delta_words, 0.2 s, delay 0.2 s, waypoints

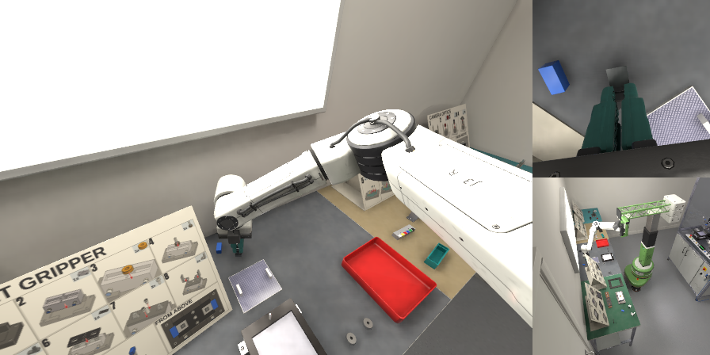R -89 549 388, 0 100 0, 100 0 2, 9. Base. Head -36 36. Camera 595, 0 58 81, 100 0 0

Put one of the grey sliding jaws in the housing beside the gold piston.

R right 6 up 70 near 14 cw 5 close 9 B500500500 E500500
